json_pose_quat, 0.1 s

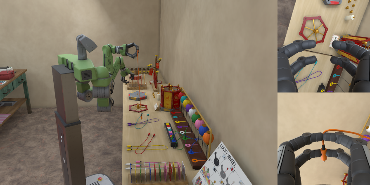R 478 -15 660, 71 -70 0, -27 -28 -92, 0, tips 19 -7 130, 18 6 131, -18 10 128, -18 -11 128. L 597 358 298, 49 16 -86, 87 -11 48, 28, tips 18 22 131, 18 -22 131, -18 -22 131, -18 22 131. Base. Camera -511 -1654 1019, 48 80 -34, 86 -52 0
{"right": {"position": [0.478, -0.015, 0.660], "rotation": [0.139, -0.396, 0.586, -0.694], "gripper": 0.000, "thumb": [0.019, -0.007, 0.130], "index": [0.018, 0.006, 0.131], "middle": [-0.018, 0.010, 0.128], "ring": [-0.018, -0.011, 0.128]}, "left": {"position": [0.597, 0.358, 0.298], "rotation": [0.114, 0.705, 0.657, 0.241], "gripper": 0.028, "thumb": [0.018, 0.022, 0.131], "index": [0.018, -0.022, 0.131], "middle": [-0.018, -0.022, 0.131], "ring": [-0.018, 0.022, 0.131]}, "base": [0.000, 0.000, 0.000]}

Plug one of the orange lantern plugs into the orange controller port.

{"right": {"thumb": [0.019, 0.015, 0.110], "index": [0.018, -0.027, 0.098], "middle": [-0.018, -0.020, 0.102], "ring": [-0.018, 0.019, 0.102]}, "left": {"rotation": [0.114, 0.705, 0.656, 0.242]}}
